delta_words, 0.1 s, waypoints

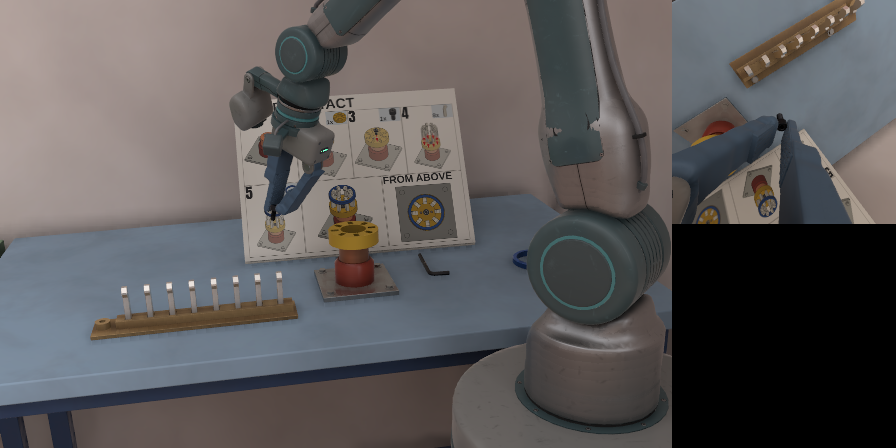R -105 337 1124, -27 93 24, -74 -36 56, 10. Camera 491, -1 32 95, 100 4 0

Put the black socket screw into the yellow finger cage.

R right 34 down 2 away 13 tipaway 3 ccw 5 tipright 4 close 10
